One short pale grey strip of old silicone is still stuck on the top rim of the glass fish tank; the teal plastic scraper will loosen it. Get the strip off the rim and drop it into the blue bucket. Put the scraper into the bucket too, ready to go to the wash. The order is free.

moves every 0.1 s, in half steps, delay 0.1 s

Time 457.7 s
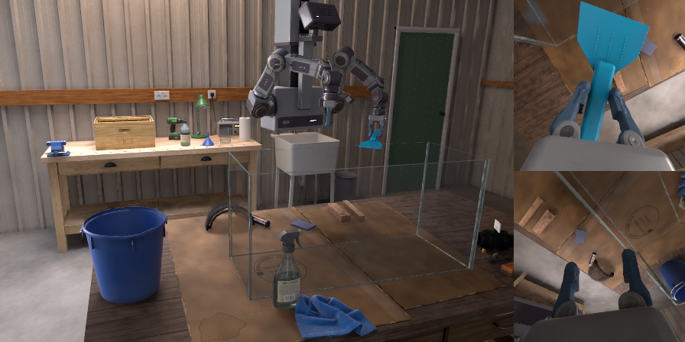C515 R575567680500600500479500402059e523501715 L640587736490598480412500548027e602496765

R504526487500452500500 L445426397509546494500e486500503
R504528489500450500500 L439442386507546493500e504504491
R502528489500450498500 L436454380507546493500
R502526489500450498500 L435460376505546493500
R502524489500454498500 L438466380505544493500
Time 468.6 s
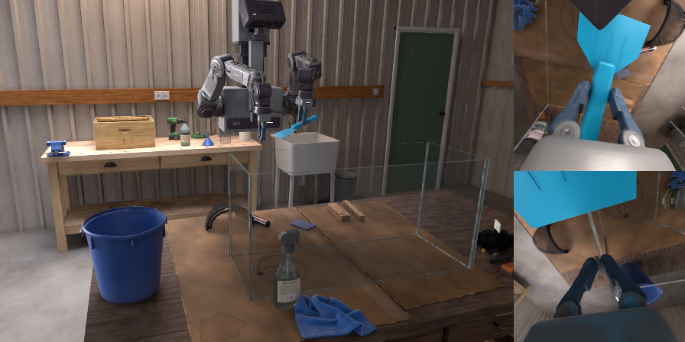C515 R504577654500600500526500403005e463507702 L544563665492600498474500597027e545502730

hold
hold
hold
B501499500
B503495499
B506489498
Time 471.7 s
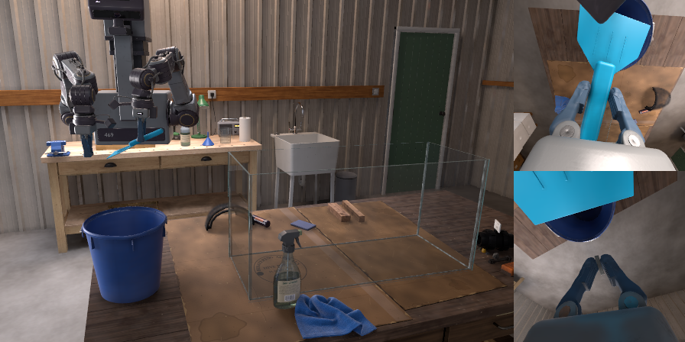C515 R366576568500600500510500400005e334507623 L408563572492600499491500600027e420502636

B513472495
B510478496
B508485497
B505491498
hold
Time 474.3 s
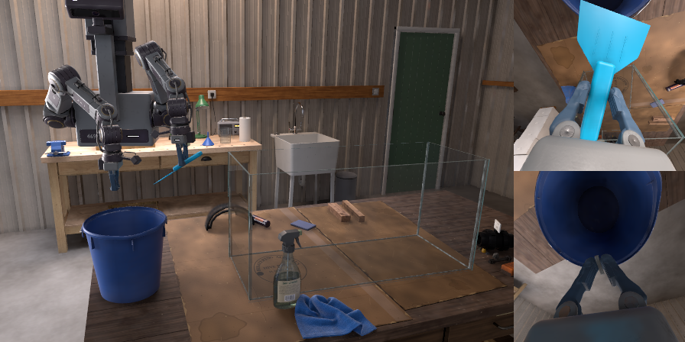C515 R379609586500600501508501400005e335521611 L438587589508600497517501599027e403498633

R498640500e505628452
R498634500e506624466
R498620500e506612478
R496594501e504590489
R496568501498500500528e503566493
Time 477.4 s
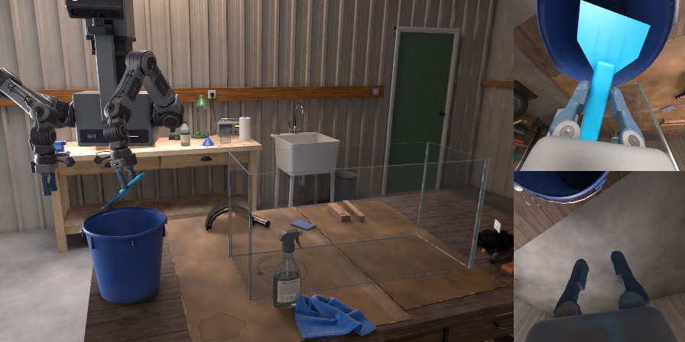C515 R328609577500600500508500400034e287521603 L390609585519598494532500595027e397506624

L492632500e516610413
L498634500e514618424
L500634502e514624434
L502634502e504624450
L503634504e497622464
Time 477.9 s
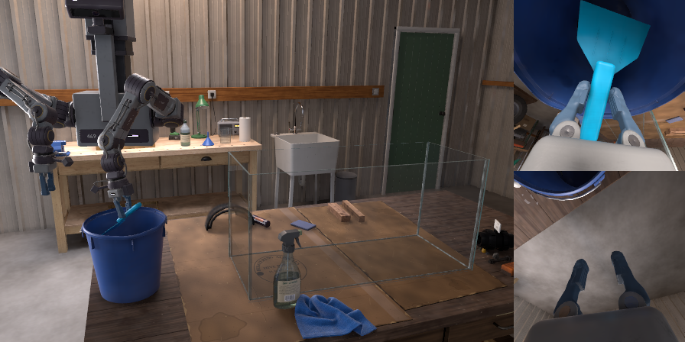C515 R327609576500600500508500400034e287521604 L387635585519598494533500595027e400528606

L502634502e497628474
L504634501e495630485
L504634501e493630495
L502630502e499628506
L502616502e496618513
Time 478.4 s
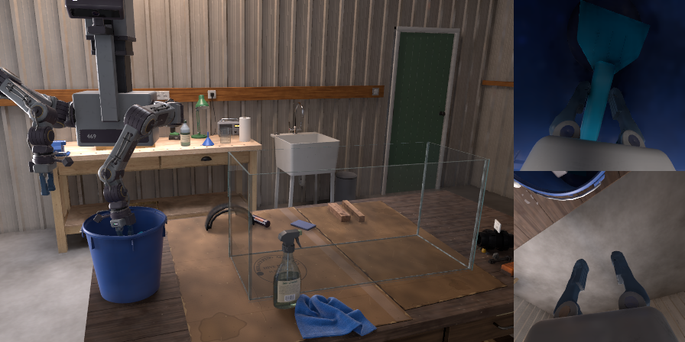C515 R327609576500600500508500400034e287521604 L387662585519598494532499595027e399554601

L502596502e493598518
L504572501e493572518
L502552500
hold
L502516500
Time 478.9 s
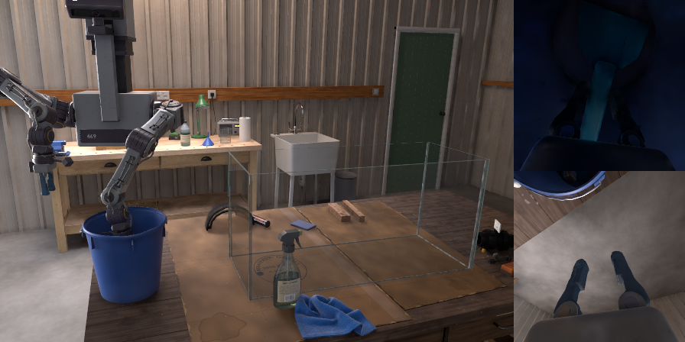C515 R327609576500600500508500400034e287521604 L387679586519598494532500595027e398573604

hold
hold
hold
hold
L500500500500500500522
hold
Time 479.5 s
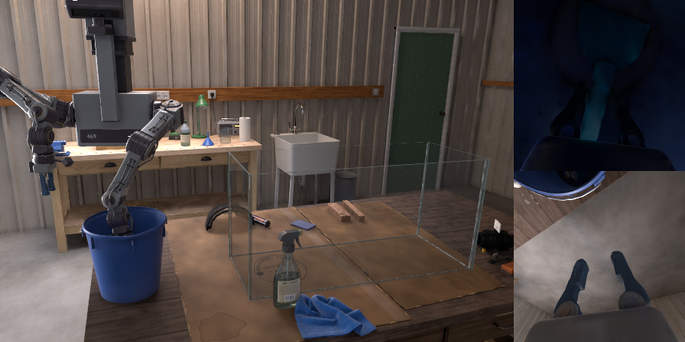C515 R327609576500600500508500400034e287521604 L387682585519598493533500594027e398575605

hold
hold
hold
hold
hold
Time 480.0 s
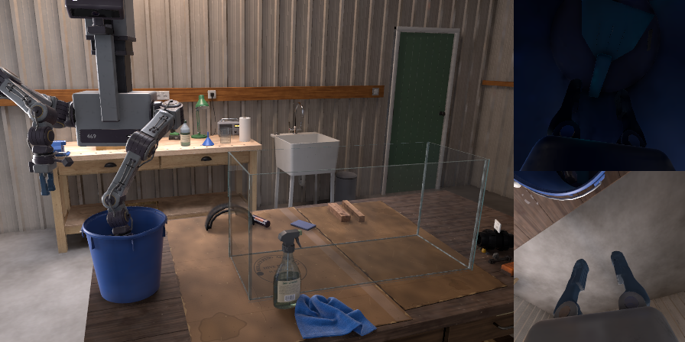C515 R327609576500600500508500400034e287521604 L387682585519598493533500594049e398575605

hold
L500492500
L500480500
L500456498
L500428500
L502398500
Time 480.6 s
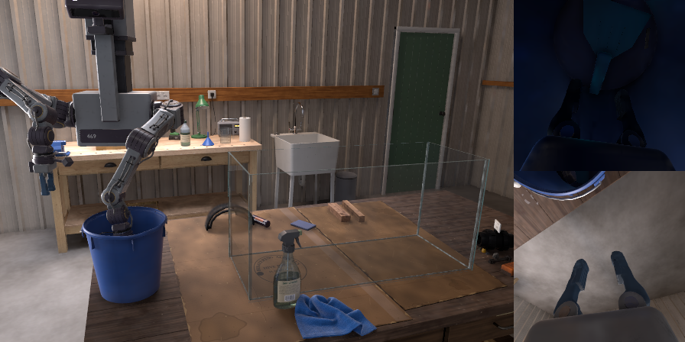C515 R327609576500600500508500400034e287521604 L387679585519598493533500594049e398572604

L502376500
L500364500502500502500e534376487
L500358500503500504500
L500356500503500505500
L500356500505500507500
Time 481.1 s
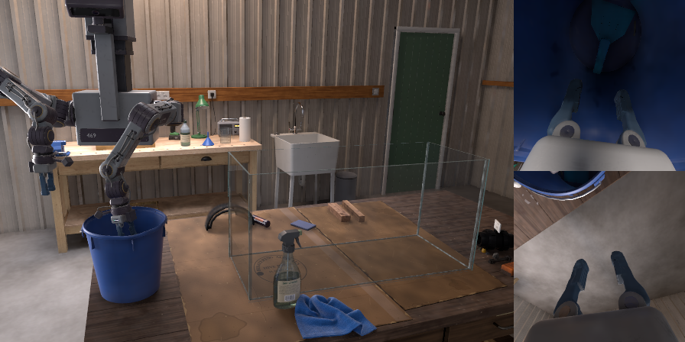C515 R327609576500600500508500400034e287521603 L387653585517598493533501594049e403549600

L500356502505500507500
L498354502505502507500e549388539
L498360502504502507500
L500368502504500507500
L500388500505500505500
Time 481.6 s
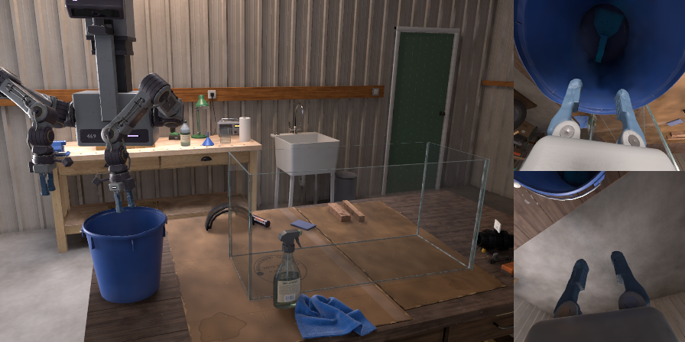C515 R327609576500600500508500400034e287521603 L387624586512599495533501594049e413526606

L500416500505500503500
L500446500
hold
L500488500
hold
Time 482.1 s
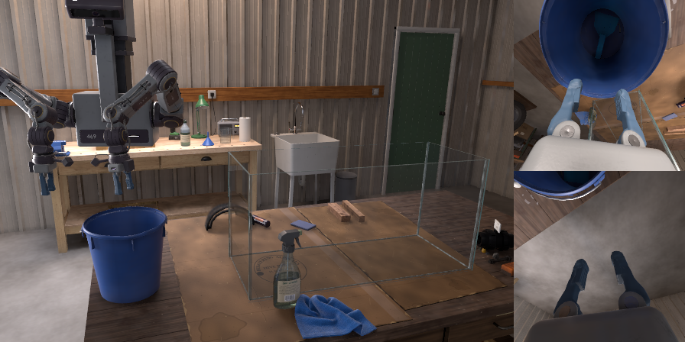C515 R327609576500600500508500400034e287521604 L387610586510599496533500594049e417515613

hold
hold
hold
hold
hold
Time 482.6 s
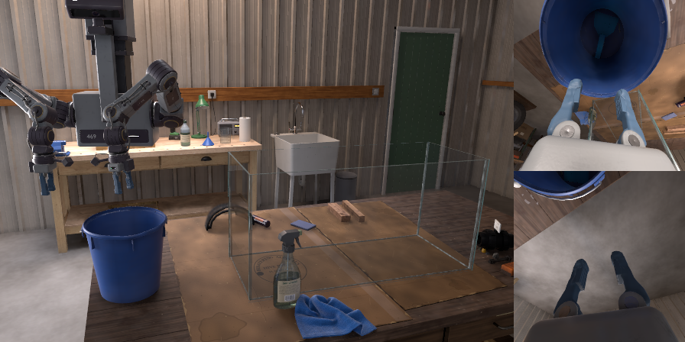C515 R327609576500600500508500400034e287521604 L387610585510599497533500594049e417515613

hold
hold
hold
hold
hold
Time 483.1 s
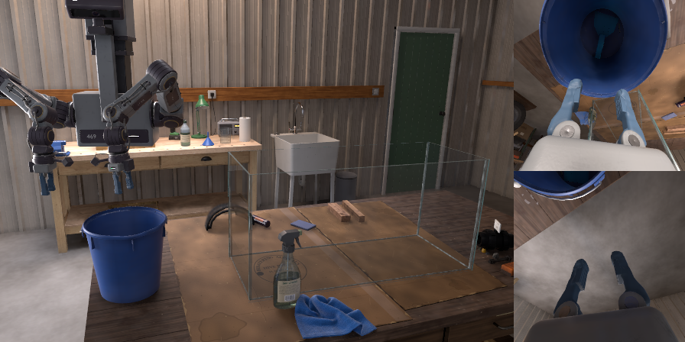C515 R327609576500600500508500400034e287521604 L387610585510599497533500594049e417515613

done
